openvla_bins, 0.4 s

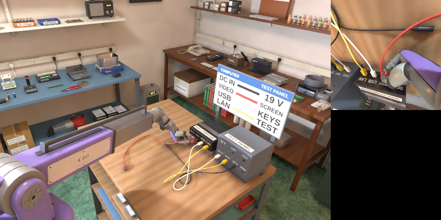R 141 154 1266, 98 14 -15, -4 86 51, 0, tips 13 40 122, 18 59 122, 7 33 70, -8 28 64, -17 31 56. Base. Camera 825, 2 -86 -50

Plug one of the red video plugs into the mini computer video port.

123 131 125 128 128 128 0 128 117 135 126 140 133 128 128 128 128 128 128 128 128 128 128 128 128
